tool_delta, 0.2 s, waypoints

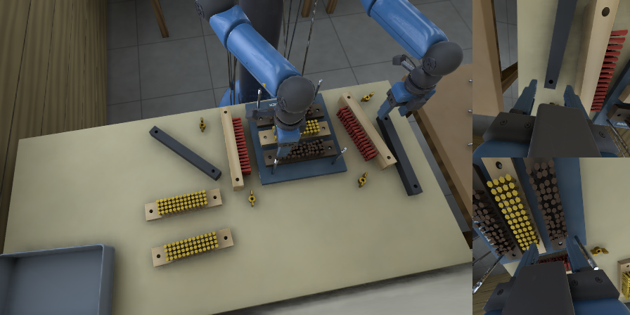R 115 700 338, 0 100 0, 8 0 -100, 56. L 460 722 448, 0 100 0, -99 0 -16, 56. Base. Camera 789, -1 92 39, 100 1 0

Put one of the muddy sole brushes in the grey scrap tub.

R538511501501501493500 L500500500 B500500500
